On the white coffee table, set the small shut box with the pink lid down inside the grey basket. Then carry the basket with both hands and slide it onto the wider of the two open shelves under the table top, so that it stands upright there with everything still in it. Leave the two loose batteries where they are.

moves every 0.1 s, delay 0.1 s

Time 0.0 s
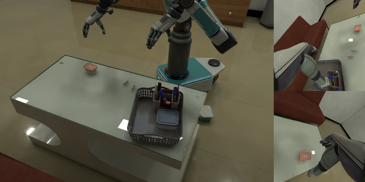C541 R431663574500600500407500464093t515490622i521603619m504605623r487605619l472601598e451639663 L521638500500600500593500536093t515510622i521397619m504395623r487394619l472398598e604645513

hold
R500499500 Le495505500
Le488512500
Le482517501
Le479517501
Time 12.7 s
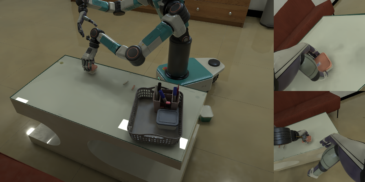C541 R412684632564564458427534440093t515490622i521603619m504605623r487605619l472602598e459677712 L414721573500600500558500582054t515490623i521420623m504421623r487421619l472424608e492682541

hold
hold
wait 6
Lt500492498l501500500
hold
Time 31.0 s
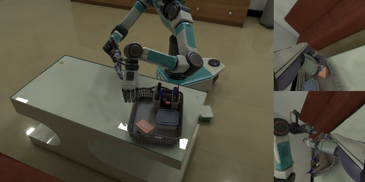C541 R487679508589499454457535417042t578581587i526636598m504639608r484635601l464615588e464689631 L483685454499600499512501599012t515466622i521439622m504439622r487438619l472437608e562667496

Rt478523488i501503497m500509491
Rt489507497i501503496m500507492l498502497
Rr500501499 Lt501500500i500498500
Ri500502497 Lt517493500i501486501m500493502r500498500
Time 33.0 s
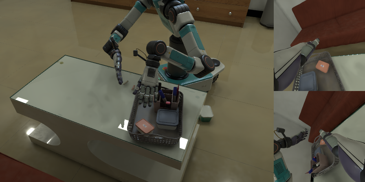C541 R487679508589499454457535417027t555604574i527641591m504650597r482642592l460620581e464689631 L502680457464593500499500600026t556396574i527359591m504351597r482358592l460379581e583682508

L534493506501493517500
L533494507501493517500
L532496507501493517500
L530498508501493516500
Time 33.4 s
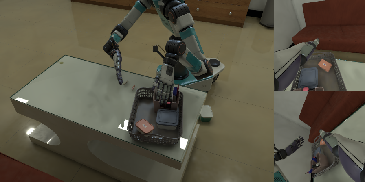C541 R487679508589499454457535417027t555604574i527641591m504650597r482642592l460620581e464689631 L516677459441581496489497599026t555396574i527359591m504351597r482358592l460379581e586696523

L527500508501494516500
L525502507501494517500
L523503507501493517500
R501500499 L521504508501493517500
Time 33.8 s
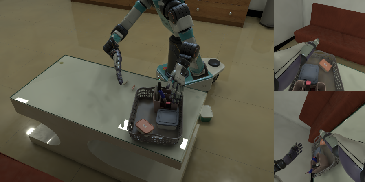C541 R487679508589499454457535417027t555604574i527641591m504650597r482642592l460620581e464689631 L527677462424564490480491598026t555396574i527359591m504351597r482358592l460379581e585707538

R503502496 L520506509501494517500
R506505492500499500500e500496492 L519507509501494517500
R509507488500498500500e499492489 L518508508501493517500
R510510486500498500500e501491487 L518508508501493517500
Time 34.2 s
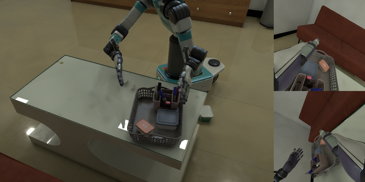C541 R489681505590499456459535416027t555604574i527641591m504650597r482642592l460620581e465688628 L535679465411543483474483595026t555396574i527359591m504351597r482358592l460379581e580715553

R510513485500498500500e504493486 L518508509501494518500
R510516485500498500500e507494485 L518508509501494518500
R509521486e508495486 L517509509501493517500
R508524488500499501500e508497488 L516509508501493517500
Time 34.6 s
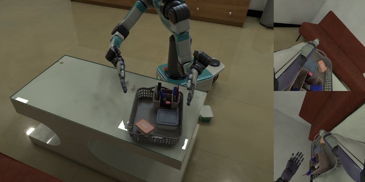C541 R494689498591499458461535415027t555604574i527641591m504650597r482642592l460620581e467685621 L543682469405516473470473591026t555396574i527359591m504351597r482358592l460379581e572719567

R506527492e508500491 L512511507501493517500e481505528
R504527495e508503494 L508516506500494516500e490502531
R503524498e508503496 L505529506500497510500e509497536
R502523500e506503497 L503542505500499504500e524493536
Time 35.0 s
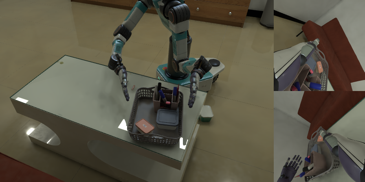C541 R495700496591499459462534414027t555604574i527641591m504650597r482642592l460620581e471686618 L546689471406499467469467589026t555396574i527359591m505351597r482358592l460379581e569720581

R501519500e505501497 L499543504e525492530
R501516500e504501497 L496539502e522492520
R501513500e503500497 L496531501e518493512
R500510500e503500498 L497522501e514495507
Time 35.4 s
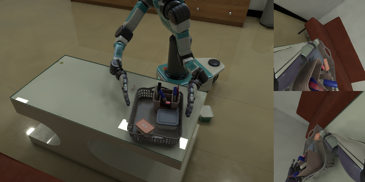C541 R496707496591500459461534414027t555604574i527641591m504650597r482642592l460620581e473686617 L545706472406498467469467589026t555396574i527359591m505351597r482358592l460379581e579717591

R500505500e502500499 L498512501e508497504
hold
hold
R500500500
hold
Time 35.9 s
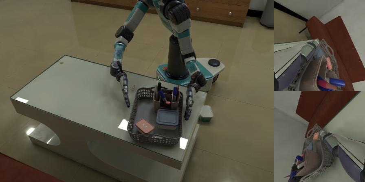C541 R496709496591500459461534414027t555604574i527641591m504650597r482642592l460620581e474686616 L545709472406498467469467589026t555396574i527359591m505351597r482358592l460379581e581716592

R502499500 L498499500
R511498498e499498499 L490498500e504499500
R518497496e499497497 L483497501e507498500
R517497496e500498498 L484497502e505498501
R513499499 L487498502e502499501
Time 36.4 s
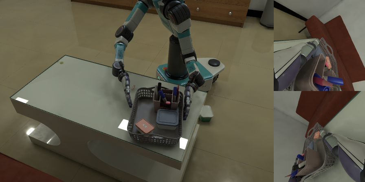C541 R501708494591500459461534414027t555604574i527641591m504650597r482642592l460620581e473686615 L540709472406498467469467589026t555396574i527359591m505351597r482358592l460379581e583716592

R513499501 L488499502e501499501
R513500502 L488499502m500501501e501500500
R513500502i500499501 L488499502m500501502e502500500
R514498502500498499500m499498503r500499500 L488498502m500501502e502500499
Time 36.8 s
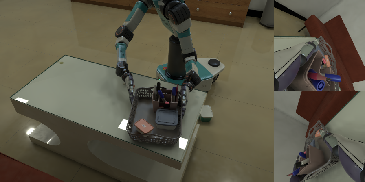C541 R504708494590500457459534415030t555604574i528644587m506654592r483644590l460620581e473686617 L536709473406499466468467589027t555396574i527358590m505350595r483357591l460378579e584715592

R513492501i498496505m498497505 L489493502l500501500e502500498
R513487501i498495507r499497503l500500499 L492488501e502500497
R514484501m498495507r499496505l500500499 L494485501l500501501e503499497
R516484503i499493509m498493510l500499500 L496484502i501501501m500502503r500501501l500502502e506497498
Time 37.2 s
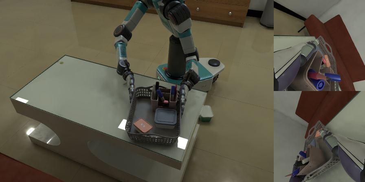C541 R505705495589501455457534416032t555604574i527646584m505656589r482646587l460621579e469684618 L535705474406500466468467589028t555396574i526358590m504349595r482357590l460378578e588714591

R519486505i499492511m498492511r500495506l500499501 L500486504i501501501m500503504e514494500
R525488508i499491511r500495507l501496505 L506489507500500502500m500503503e523489504
R536492512500493498500i499490512m499490513r500495507l500499502 L517493513500499502500i501502501m500501502r500501501l501502503e537478512
R545494517i500490513m499489513r501494507l500501499 L526495518i501503503m500502503r500502501l501503504e550464517
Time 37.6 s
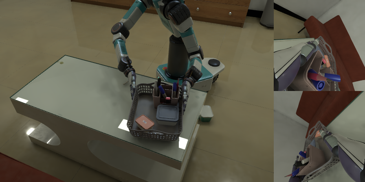C541 R510702497589501455457535417031t555604574i527645585m504654591r481644589l460620581e465680619 L541702477406501466467467589027t555396574i527358590m504349595r482357590l460379579e600707593

R549495519499493498500i500489513m499489513r501492509l500501500 L529497520499499503500m500503504e557452514
R548496519499492498500i500489513m499489513r501492509 L528497519i501503503m501504505r501503502e562438505
R547497519500491498500m499487514 L525498518500499503500i500503503m501504505r501504504l501503504e564422488
R546495518500491498500i499489512m499487514r501494507 L524498516i500504504m501504504e558415475
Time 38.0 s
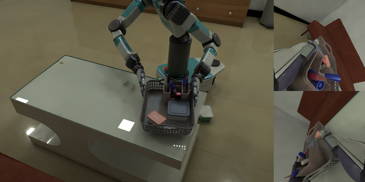C541 R523702504590501456458534416028t555604574i527643589m504652594r482642592l460621581e461675619 L555701484407500464466468588027t555396574i527359590m504349596r482358590l460379579e628678595

R543496516499491498500i499489512m499486514r501494507 L520499515500499503500i500504504m500504504l501504505e538429476
R539496514499491498500i499488513l500500499 L515498513i500503504m500503503l501504505
R532495511i499489512m499487513r501494507 L507497509r500499499
R524495506500492497500i499489512m499487513 L498497504i499503505r500503504l501504505
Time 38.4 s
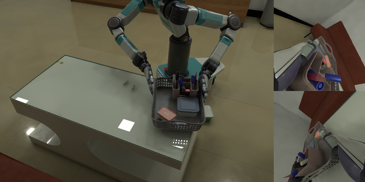C541 R533702509591502458460534415026t555604574i527640591m504650597r482640595l460621581e460670617 L567702489407501462464467587026t555396574i527360591m505350597r483359591l460380581e639654588

Ri499488513r502496504 Li499504506m500503504r500499500
Ri499488512m499487513 Li499504505r500503505
Lr500502503
Ri499488512r501497503 Li500504504r501504505
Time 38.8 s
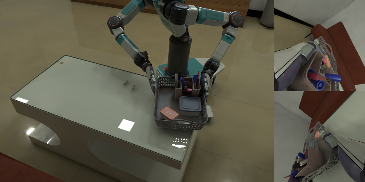C541 R533702510591502458460534415025t555604574i527640593m505649598r483639595l460621580e460670617 L568702490407501462464467587026t555396574i527359592m504350597r482358592l460379581e639653588

R524495507i499489511m498489511 L496496504499500503500i500504505l501504505
R533495513i499490510 L505496511
R539494517r501498502e507510498 L511496516499500504500l501504505
R542494518r501499502e508514499 L514497517499499504500
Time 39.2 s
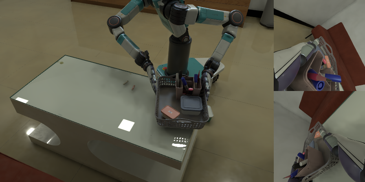C541 R537702512591502458460534415025t555604574i527640593m505649598r483639595l460621580e460668615 L572702493408501461463467587026t555396574i527360592m504350597r483359593l460380581e640646589

R544495520499491497500i498490510m498489511r501499502e510516499 L517497519
R549496522499490497500m498489511r501500501e513518498 L523497520499500503500i499503503r500503504l501505505
R554496524500489497500m498489511r501497503e516522499 L528497522499499503500m500502502l501505506e497483516
R556495525e518526500 L531497524r500503503l501504505e492496532
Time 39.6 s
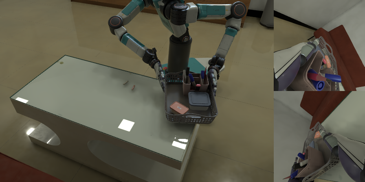C541 R553702521592503461462535414026t555604574i527641592m504650597r483640594l460621580e463671614 L587702503409501457459467585026t555396574i527360592m504351597r482359593l460380581e640636594

R556494526499489497500r501498502e519528500 L531497525499499504500i499503504r500502502e489503538
R555495527499489497500r501500500e521528501 L531497524499498504500r500503503l501506506e488504536
R554496527499489496500r501500499e523529502 L530497525499498504500e487505532
R553496527499488496500i498488512e524528502 L530497525499499504500l501505505e488505527
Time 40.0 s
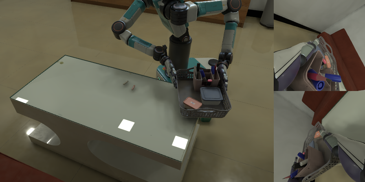C541 R568702529593503464465534413027t555604574i527641591m504650596r483641594l460621580e469682615 L603702512411501454456467584026t555396574i526360593m504351597r482359593l460380581e635635610

R552496527499488497500r501500500e524521498 L530498524499499504500i500504505l501504504e489505523
R553495527499488497500r501499502e524515494 L530498524498498504500e490505519
R553495527499489497500i499487513e526513492 L530498524498498504500i500505505l501505505e492505515
R552495527500489497500r500500501e527513493 L530498524498498503500i500505505m501502502r501503503e493504511
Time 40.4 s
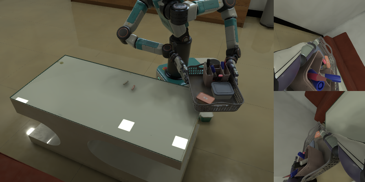C541 R585703539595502469470534411027t555604574i526641591m504651596r483641593l460621580e478690615 L620702523413501450452467581026t555396574i527360593m504351597r482359593l460380581e631635619

R553495527500488497500i499486514m499487513 L530498524498498503500e495504508
R552496527499488496500r500500499 L530498524499498504500i500503503m501502502r501503503l501504505e497504505
R550496527499489496500r500498502e529512497 L528499523499498504500m501503503r501504505e500504501
R546497525499489497500i499485515e529514500 L525501521498498504500m501502502r501504505e502504497
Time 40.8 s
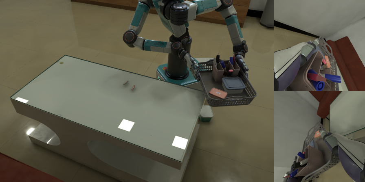C541 R602703548597502474475535410027t555604574i526641590m504651596r483642593l460621580e489696615 L638702535416502445448467579025t555396574i527360592m505351597r483359592l460380581e629635621

R539501521499489497500m499486514r500499501e525515504 L517505515e505507492
R530507515r499500500e521515509 L507512507m500501502r500503503e507510488
R522518511i499484515r499500499e518518517 L500522502498501504500e509516483
R517530508500491497500e518522524 L495533499i499504504m500502503r500503504e510523478
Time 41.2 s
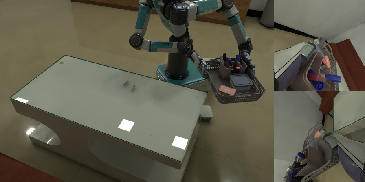C541 R612706554597502477478534409027t555604574i527641591m504651596r483642593l460621580e498704621 L648706541418502443446467578026t555396574i527360592m505350597r483359592l460380581e632638616

R515538507i499484515m499486514e519523529 L493542497r500504505e511530473
R514541507500491496500i499484516e521519528 L492546497i499504505l501505506e510535469
R513543507r500500501e520514521 L491547497r500504504e504541472
R512543507i499483516e519510514 L490547496e497547478
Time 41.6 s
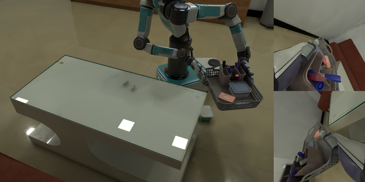C541 R613727555598502480480535408027t555604574i527641591m505650596r482641592l460621580e507714636 L651726543418501443446467577026t555396574i527360592m504350597r482358593l460380581e636652604

R511542506499492497500m499485514e520507511 L488546495i500503504
R510540505i499483516 L487545495
R508538505r500500499 L484543494498502504500r501504505
R505536505500494496500 L480542493498503504500
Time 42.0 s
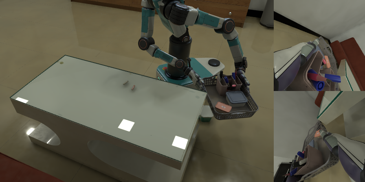C541 R612747555598503481481534408026t555604574i527640592m505649598r482641593l460621580e516718645 L650745542417501444446467578026t555396574i527360592m504350597r482359593l460380581e630673596

R501533504m498486514e524502507 L475538492499503504500i500504504
R497529504499495497500e523501506 L471534491499504504500
R494524504500495497500m498487513r500500501e518500504 L468529490498504504500i500503503
R492518502500495497500e514499501 L465524489498504504500
